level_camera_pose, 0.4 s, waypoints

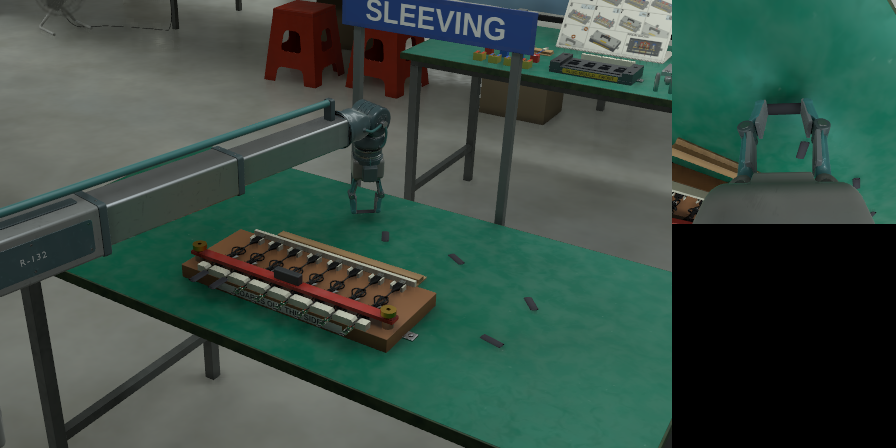R 78 871 1829, -1 99 10, 99 0 12, 44. Base. Camera 903, 0 45 89, 100 -1 0
R520718707499599510599500512044 B500500500

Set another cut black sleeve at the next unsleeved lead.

R499707677496599510591500541040
